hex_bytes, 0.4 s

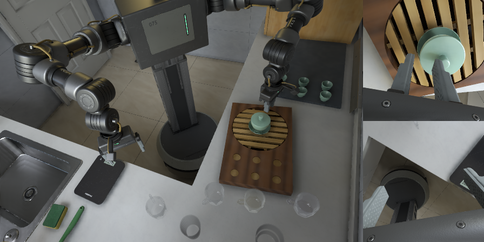R -315 714 434, 0 100 0, -94 0 -35, 110. L 256 844 696, 0 100 0, -70 0 -71, 27. Base. Camera 1010, -12 78 61, 99 16 0

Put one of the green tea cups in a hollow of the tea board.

8008008008008008000009562DC8BE8008008006EB800800800
